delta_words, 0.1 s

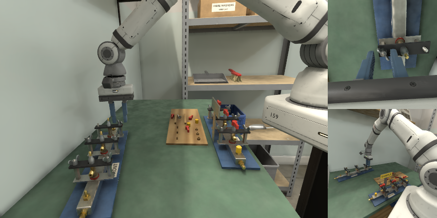R -164 220 572, 0 100 0, -99 0 -11, 27. Base. Camera 320, -1 31 95, 100 3 0

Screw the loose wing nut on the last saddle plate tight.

R left 2 down 5 close 2 B500500500
